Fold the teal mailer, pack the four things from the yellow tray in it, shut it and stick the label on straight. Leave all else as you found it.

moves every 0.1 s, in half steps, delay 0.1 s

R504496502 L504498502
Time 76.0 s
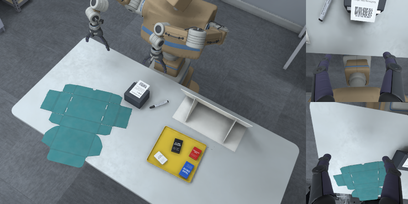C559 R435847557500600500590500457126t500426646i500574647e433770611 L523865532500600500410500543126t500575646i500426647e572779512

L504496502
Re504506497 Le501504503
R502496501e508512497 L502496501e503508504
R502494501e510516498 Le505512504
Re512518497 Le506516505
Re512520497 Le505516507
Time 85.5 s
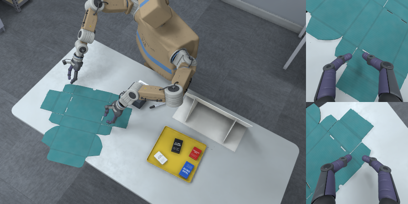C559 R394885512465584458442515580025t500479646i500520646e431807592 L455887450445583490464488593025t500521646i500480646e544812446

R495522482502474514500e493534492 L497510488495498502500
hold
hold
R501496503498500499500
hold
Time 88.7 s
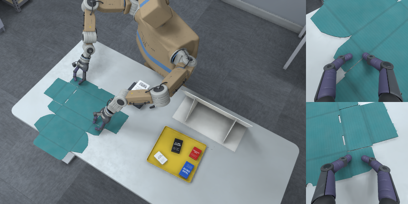C559 R403898527465581453429509570023t500479646i500519647e422812608 L435898446444582486463490592024t500521646i500481646e524821454

R543504545i500506501 L436504513i500494502
R541504540 L439504515
R538504536i500506501 L443504517
R534504530 L452504517
R527504522i500506502 L462504515
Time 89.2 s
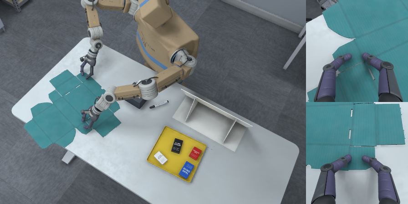C559 R413898537465581453429510570025t500479646i500520646e422810613 L418898449444582486463490592026t500521646i500479647e510825468

R522504515 L473504514
R514504511 L484504510
R510506507
L500504504
hold
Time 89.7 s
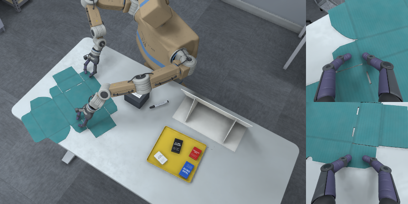C559 R416898539465581453429510570026t500479646i500521646e422810613 L413898451444582486463491592027t500521646i500478647e505828474

Ri500504502 Li500497502
hold
R504506506 L501504503i500498502
R505506509 L498504504i500498501
R510506511 L494506508i500498501
R516506512 L491504514
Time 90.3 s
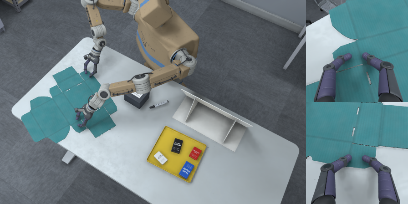C559 R417898540465581453429509570025t500479646i500520646e422810613 L412898451444582486463491592026t500521646i500479647e504829476

R517506510 L494504513
R514506509 L497504510
hold
L502504505i500499501
hold
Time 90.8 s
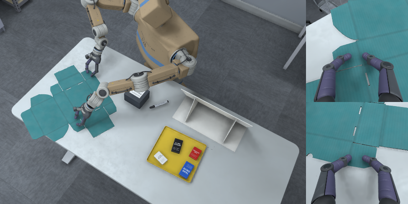C559 R419898541465581453429509570025t500479646i500520647e422809613 L410898453444582486463491592026t500521646i500479647e502830479

hold
R495486506500502496500e501490512 L513484500504500500500
R485468508498504490500e500480531 L524468496509496500500i500499501
R471466510493510483500i500501500 L539466488519490502500i500501500
R457478515489516477500i500497499 L552478485528484502500i500502499
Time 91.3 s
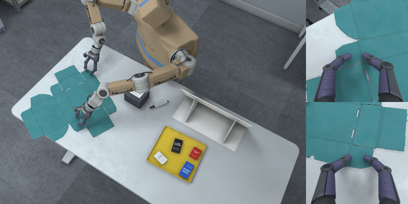C559 R416895542468582453431513571029t500479646i500524648e422807616 L412895452444582488461487591027t500521646i500478648e504827475

R447490517487518472500 L559490479532480502500
R443494517487518472500i500497499 L560494478532480502500
R440494518487520472500 L562496477533482500500
R440494518486520473500 L562496477533482500500
R442494519486520473500 L561496479532482502500
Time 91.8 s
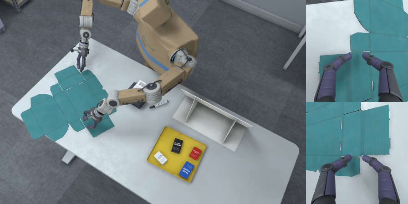C559 R400893547482583447453540579026t500479647i500521647e419813635 L428893446444583503445460573025t500521646i500479647e522824455

R442494519487520472500 L561496479532480502500
R443496517487518472500 L560496478530480501500
R443496517486518473500 L560496478531482500500
R442496519486520473500 L560496478533482500500
R442494519486520473500 L560496478532482502500
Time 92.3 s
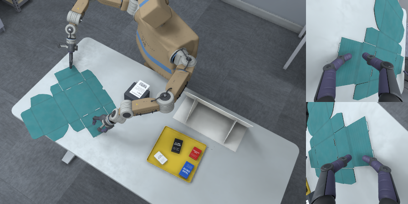C559 R384892551493579439481559579025t500479647i500521647e419819640 L444892440441579516434441547025t500521646i500479647e539827445

R445494518486520473500 L560496478530482501500
R451498514488518474500 L557500479529482500500
R471510504492510485500 L534512490520490501500
R495522497 L510524503508496502500
R505524494500502500500 L498524508
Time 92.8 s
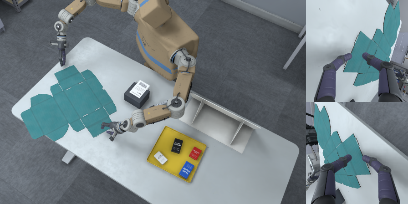C559 R374894553499574433501567574025t500479647i500521647e417825637 L454894436437574524431433526025t500521646i500479647e550832441

R508516493 L497516510
R511506490 L494506513
R512500488 L492500516
R512498488 L493498514
R509498491 L495498511
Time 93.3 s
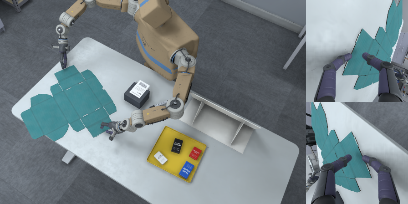C559 R376897551499574433501567574025t500479647i500520647e417827636 L452897439437574524431433526025t500521646i500480647e549833441

R507494495 L498494508
R506490496 L498490508
R506486496 L498484508
R506480496i500496499 L498480508
R507472495 L498474508i500505499
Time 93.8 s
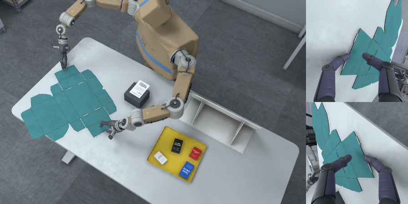C559 R376895550498575434501566575029t500479647i500525647e417825636 L452894439437574524430433526030t500521646i500475647e549832441

R508468493i500494499 L496470509i500506499
R511466490i500493498 L493466514i500507499
R514466485i500492498 L490466520i500508499
R517466479i500491498 L489466523i500509498
R519470478i500491498 L486470524i500510498
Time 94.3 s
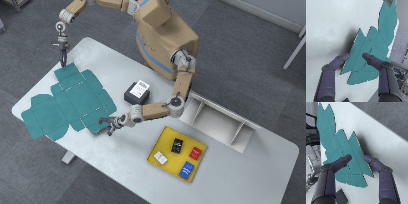C559 R378887548498575434501566575028t500479647i500524647e418821636 L451886442437575523430433527029t500521646i500476647e548828441

R516478481i500491499 L487478523i500510498
R511490487i500492499 L490488515
R501504498i500495500 L499506502
R494518513i500501501 L510518489i500498501
R490524520i500505501 L514524485i500495501
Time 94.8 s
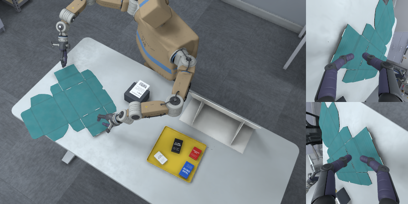C559 R379886546499575434501567575019t500479647i500515645e418821635 L449886443437574524431433526020t500521646i500485645e547828442

R490524520i500506501 L514524485
R487518523 L517520479i500496501
R484514528 L521512475
R490504520 L514504485
L506500496
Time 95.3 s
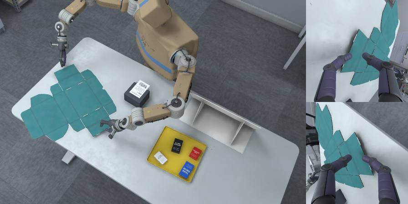C559 R375891552499574433501567574025t500479646i500520646e418824637 L453891438437574524431433526025t500521646i500480647e550830441

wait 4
R503496499 L504498502
hold
hold
L502496501
R504498502
R506496501 L501494503
R516482494 L498482517
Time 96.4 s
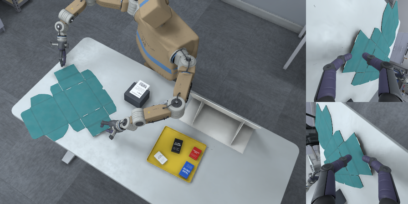C559 R375891552499574433501567574025t500479646i500520646e418824637 L453891437437574524431433526025t500521646i500480647e550830441

R532468489 L498470537
R560480491500502500500e505484522 L511480561500498500500
R581502497500504500500 L524500578500496500500
R590512501500506500500 L533512585500496500500e536510495
R590514501 L535514584500496500500
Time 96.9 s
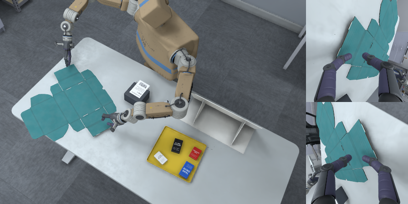C559 R389889550497575433503567574025t500479646i500520646e419822645 L456888451437574522430433525025t500521646i500480647e556831440

R578512500500504500500 L531514573500496500500
R563512499 L525512559
R538518499 L514518536
R517524497 L504524515
R507524495 L497524507
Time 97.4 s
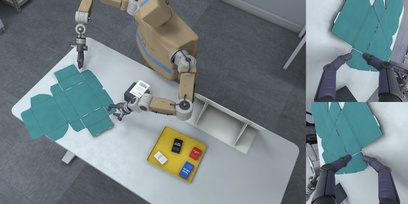C559 R404893550495574433505567574025t500479646i500520646e420824648 L462893466436574520430433524025t500521646i500480647e560833439

R506518492 L494518508
R510508489 L494508513
R511500487 L493500514500498500500
R510498489 L494498513i500499500
R508496493 L495496511
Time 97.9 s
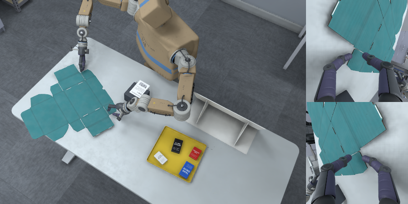C559 R406897547495575434505567574025t500479646i500520646e419826645 L460897469436574520429433523025t500521646i500480647e557835440

R507494495 L497494507
R507490495498500499500 L498492508
R506486496 L499486506
R506480496i500496500 L498480508i500503500
R507474495 L498474508i500505499
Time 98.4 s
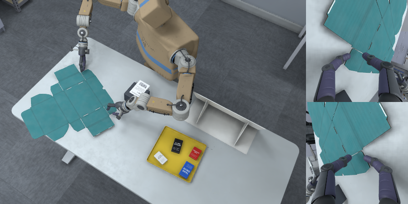C559 R407895546495575434505566575029t500479646i500525647e419825645 L459895469437575520429434523030t500521646i500475647e556834440

R508470493i500493499 L495470511i500506499
R511466487i500492499e500480491 L493466514i500508499
R512464484i500491499e500476487 L491466518i500509498
R515468483i500490498 L490470520i500510498
R516476481i500489498 L488476521i500510498
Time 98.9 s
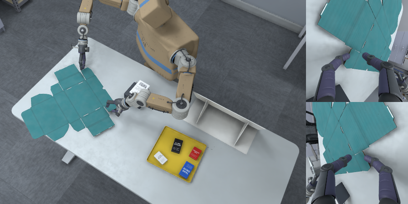C559 R407889545495575434505566575030t500479647i500525648e419820644 L458889470437575519429434523030t500521646i500475647e555831440

R509490486 L491490514i500508499
R502504496i500495500 L496504503
R497520507i500500501 L505518494
R493530514i500503502 L511528487i500497502
R489528519i500506503 L512524484i500495503
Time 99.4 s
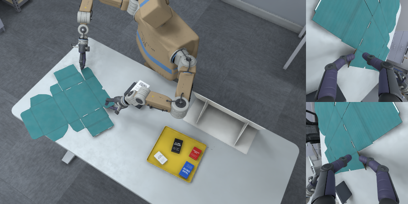C559 R408888544495575434505566575016t500479647i500511643e419821644 L458888471436575520429433523017t500521646i500488644e555831440

R488524521i500508504 L511510486i500493504
R490520517i500508503 L498484508i500494503
R494516513i500505501 L481466535i500496501
R498516508i500502500 L462474561e440480513
R501514503 L451496574i500499499
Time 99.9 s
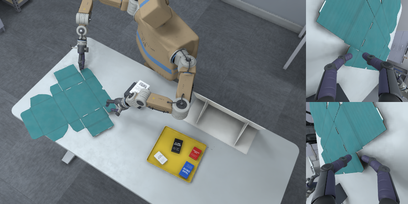C559 R405894548495574433505567574025t500479646i500520647e419824647 L456886474436574520429433523025t500521646i500480648e550829441

R504508497i500500499 L449520578
R504504497 L455540571
L468546553
L482542533
L492524516
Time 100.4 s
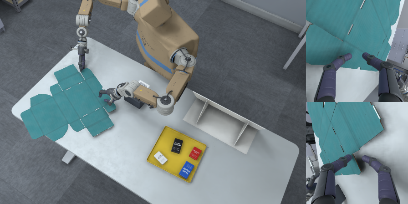C559 R405897548495574433505567574025t500479646i500520646e419825646 L445895491437575520429434523025t500521646i500480647e534835447

hold
hold
Li500496501
R504496497
R511494481 Li500495502
R521490466
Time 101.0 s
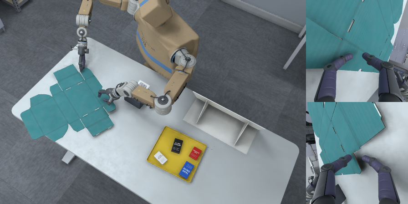C559 R406896547495574433505567574025t500479646i500520646e419825646 L444897492437575520429433523022t500521646i500482646e533835447

R519476469 Li500494502
R514462480 Li500494501
R515456483
R517458479 Li500493501
R520462472i500499500
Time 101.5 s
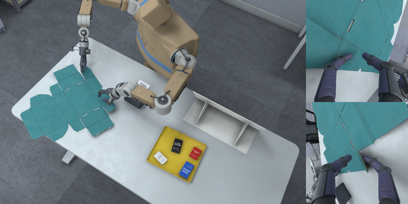C559 R410888540495574433505567574026t500479646i500522647e418820640 L444896492437575520429433523023t500521646i500482646e533835447

R524468469
R526476468i500498500 Li500492502
R528482465i500497500
R527490462
R526498464i500497499 Li500492502
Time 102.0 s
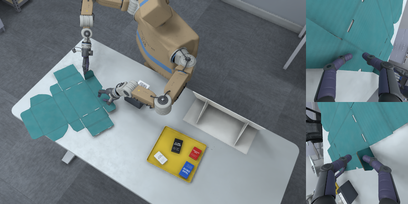C559 R417883530495574433505567574026t500479647i500522647e418817631 L444896492436575520429433523024t500521646i500481646e533835447

R528506465i500497499e501500456 Li500491502
R526510464e502498459
R525518466e501506461
R523522471 Li500490502
R520532476
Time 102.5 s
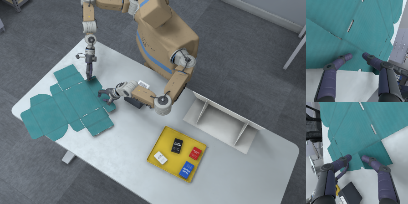C559 R423887521495575434505567574024t500479647i500519646e418818620 L444896492436575520429433523024t500521646i500481646e533835447

R517534479 Li500490502
R511532486
R508524493i500501500 L504500500i500489502
R504516497 L508482493
R503510499i500502500 L513462482
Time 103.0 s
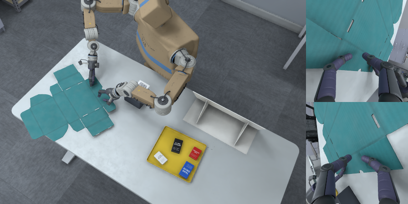C559 R425894518495574433505567574023t500479647i500518646e418822616 L444896492437575520429433523025t500521646i500480647e533835447

R502506501i500504501 L529450458i500495501e544468479
Ri500506502 L546454433i500505499
Ri500508503 L557468419i500508499
Ri500509503 L560488416
Ri500510504 L553512426i500504499
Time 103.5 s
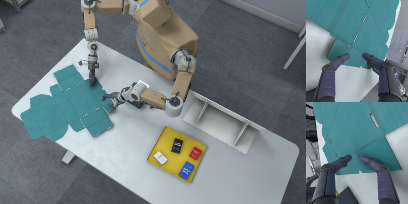C559 R425895517495574433505567574020t500479647i500515644e418823615 L456887474436574520429433523027t500521646i500477647e551830440

Ri500511504 L540530444
Ri500512504 L523524467
Ri500513504
Ri500514504
Ri500515504 L501498503
L501500503
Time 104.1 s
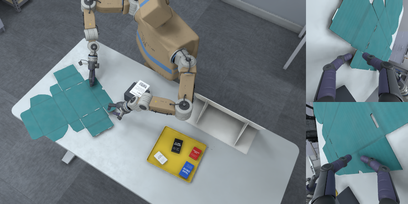C559 R425895517495574433505567574021t500479647i500516645e418823615 L461891466436574521429433523026t500521646i500479647e559832439

Ri500516505 L497516505
Ri500517505 L493530510
Ri500517505 L483522527
Ri500518504 L474502541
Ri500518504 L478478536
